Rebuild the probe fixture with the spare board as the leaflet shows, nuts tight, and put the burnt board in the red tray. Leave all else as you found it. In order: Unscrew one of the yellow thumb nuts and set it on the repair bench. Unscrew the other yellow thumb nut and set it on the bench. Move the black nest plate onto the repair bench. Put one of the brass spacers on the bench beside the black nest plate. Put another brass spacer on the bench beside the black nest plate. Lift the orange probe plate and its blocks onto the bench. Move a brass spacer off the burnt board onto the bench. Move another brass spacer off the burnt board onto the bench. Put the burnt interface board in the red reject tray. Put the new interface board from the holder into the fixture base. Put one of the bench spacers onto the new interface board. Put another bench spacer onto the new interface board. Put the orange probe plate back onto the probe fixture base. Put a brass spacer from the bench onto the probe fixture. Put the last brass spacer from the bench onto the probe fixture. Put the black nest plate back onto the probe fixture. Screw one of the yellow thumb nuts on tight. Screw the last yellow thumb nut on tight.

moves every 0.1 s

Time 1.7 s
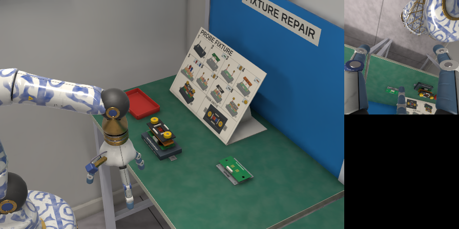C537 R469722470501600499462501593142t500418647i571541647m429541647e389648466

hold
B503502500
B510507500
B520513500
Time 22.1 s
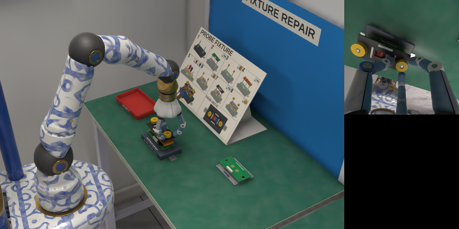C537 R499761572500600500530500405037t500474647i523513646m477513647e446656528

R500500500499559500500
R500500500499557500500
R500500500499547500500
R500500500500535500500
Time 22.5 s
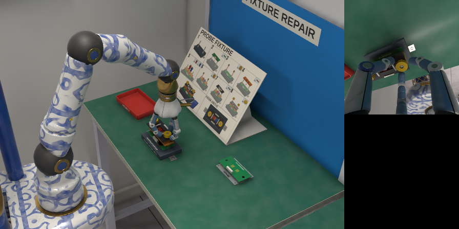C537 R499761572500600500455500411037t500474647i523513646m477513647e444656530

R500500500500519500500
R500500500500506500500
R500500500
hold
Rt500503500i498499500m502498500
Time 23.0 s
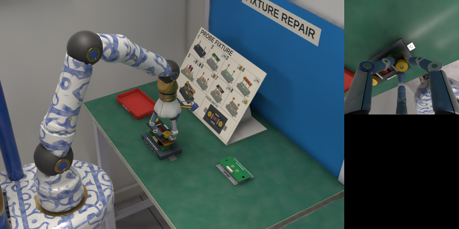C537 R499761572500600500445500416037t500474647i523513646m477513647e444656530

Rt500505500i496498500m504497500
Rt500505500
R500500499500499500500t500505500i496498500m505498500
Rt500505500i496498500m505498500
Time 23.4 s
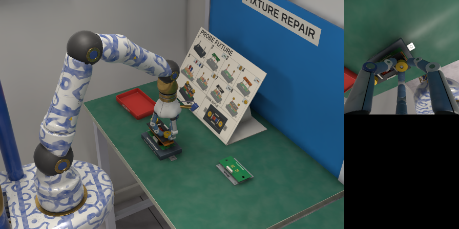C537 R499761572500600500446500416027t500479647i519511646m482511647e444656530

R500500500500499500500t500503500i496497500m505498500
R500500500500497500500t500500499i496497500m501500500
R500500500500486500500t500503499i499499500m502498499
R500500500500472500500t500507497i494496497m507495496
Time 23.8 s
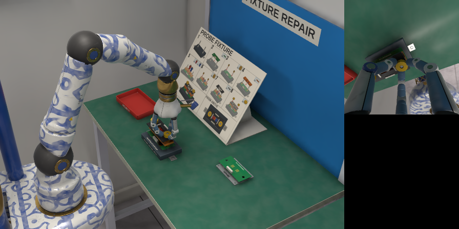C537 R499761572500600500459500409024t500480647i517511647m482509647e444656530

R500500500500458500500t500511496i490493494m513493494
R500500500500448500500m513495494
R500500499501443500500t500510496i489492494m514495494
R500500499501443500500t500511495i488491493m515494493
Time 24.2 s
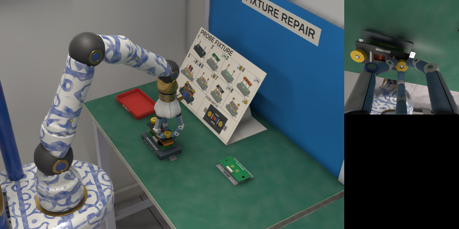C537 R499761572500600500536500407021t500482647i516510646m483508647e446656528

R500500500501443500500
R500500500501443500500
R500500500501442500500
R501500500500442500500m515494493
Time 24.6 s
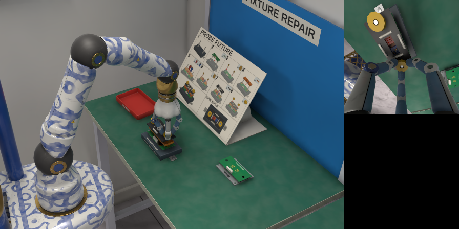C537 R499761572500600500594500467021t500482646i516510646m484508646e447656525

R500499500500442500500e508501491
R500499500501443500500
R500500500501443500500
R500500500500442500500
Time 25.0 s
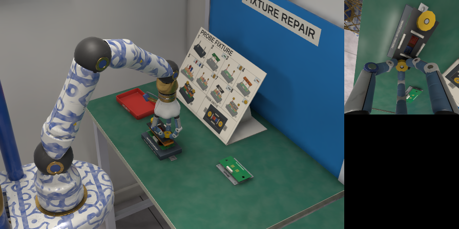C537 R499761572501600500586500551021t500482646i516510646m484509646e450656522

R500499501500443500500
R500499501501443501500i487490493m515495493
R500500500501443501500
R499500500500443500500
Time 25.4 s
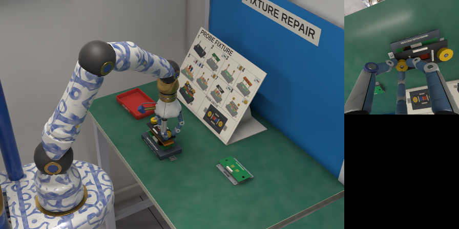C537 R499761572500600500517500598021t500482646i516510646m484509646e453657519

R499499501500443500500
R499499501501442500500
R499500500501443500500e510505488
R499500500500443500500
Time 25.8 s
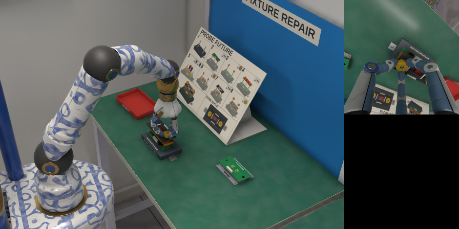C537 R499761572500600500436500577021t500482646i516510646m484509646e457659515

R499499500500443500500
R499499500501444500500
R499500500501453500500
R499500499500465500500
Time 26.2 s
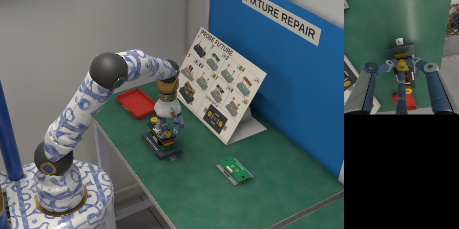C537 R499761572500600500401500512021t500482646i517509646m484509646e461661510

R499499499500480500500
hold
hold
Rt500508497i490493494m512497495
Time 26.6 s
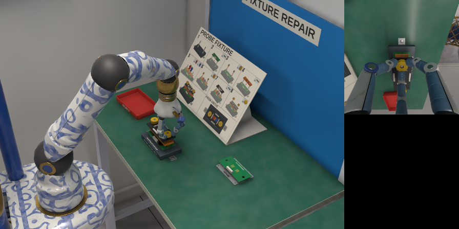C537 R499761572500600500400500500021t500482646i517509646m484509646e462662509

R499500499500504500500t500503499i496498498m504499498
R499500499499515501500t500499500i501500500m499500500
R499500499499528501500t500499500i501501500m499501500
R499500499499543500500t500499500i502501500m498501500
